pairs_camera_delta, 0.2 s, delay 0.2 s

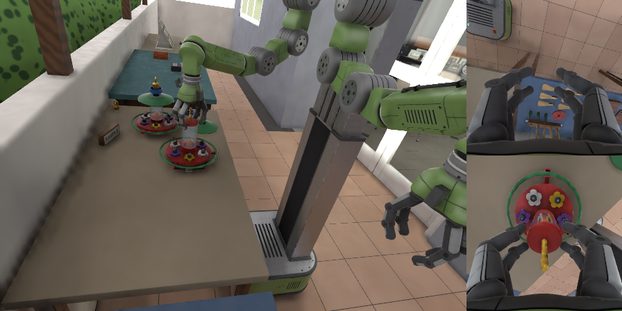R -162 -126 953, -13 82 55, 68 -33 65, 56, tips 19 -36 147, 18 36 147, -18 36 146, -18 -36 146. L 314 153 447, -14 83 54, 38 55 -75, 36, tips 18 26 147, 18 -26 147, -18 -26 147, -18 26 147. Base. Camera 611, 13 -83 -54

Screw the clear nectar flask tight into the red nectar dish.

R: position x=+1 y=+0 z=+0 rotation rx=+6.3 ry=-40.7 rz=-27.0 grip=-1 index index_x=+0 index_y=+0 index_z=+0 middle middle_x=+0 middle_y=+0 middle_z=+0 ring ring_x=+0 ring_y=+0 ring_z=+0 | L: position x=+0 y=+0 z=+0 thumb thumb_x=+0 thumb_y=+0 thumb_z=+0 index index_x=+0 index_y=+0 index_z=+0 middle middle_x=+0 middle_y=+0 middle_z=+0 ring ring_x=+0 ring_y=+0 ring_z=+0 | base forward=+0 left=+0 turn_left=+0.0
